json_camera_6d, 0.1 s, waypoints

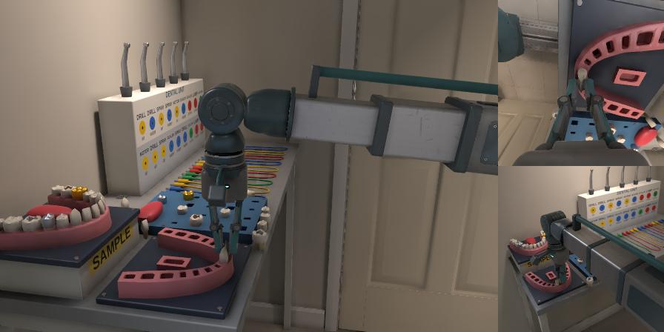R -39 129 692, 0 95 30, -100 -1 2, 11. Base. Camera 1241, -1 -96 -30
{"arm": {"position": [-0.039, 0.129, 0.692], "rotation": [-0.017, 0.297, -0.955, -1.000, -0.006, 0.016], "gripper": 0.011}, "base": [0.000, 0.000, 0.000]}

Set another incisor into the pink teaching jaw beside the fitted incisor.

{"arm": {"position": [-0.038, 0.138, 0.695], "rotation": [-0.017, 0.296, -0.955, -1.000, -0.006, 0.016], "gripper": 0.006}, "base": [-0.001, 0.000, 0.000]}
